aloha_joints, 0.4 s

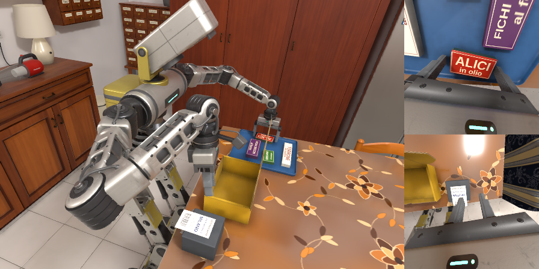R joints 87 67 -59 129 93 -114 49, 350 -286 296, 19 -14 -97, 16 -97 17, 34. L joints 65 66 -83 76 84 -72 -85, 450 456 26, 0 0 -100, -100 10 0, 110. Torso joints 408. Base. Camera 464 -735 751, -25 80 -54, 94 33 4
[1.137, 1.151, -1.451, 1.325, 1.470, -1.261, -1.489, 1.00, 1.513, 1.171, -1.029, 2.257, 1.620, -1.994, 0.863, 0.31, 0.408, 0.000, 0.000, 0.000]

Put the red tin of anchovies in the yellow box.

[1.119, 1.141, -1.453, 1.309, 1.466, -1.239, -1.494, 1.00, 1.513, 1.171, -1.029, 2.257, 1.620, -1.994, 0.864, 0.31, 0.408, 0.000, 0.000, 0.000]
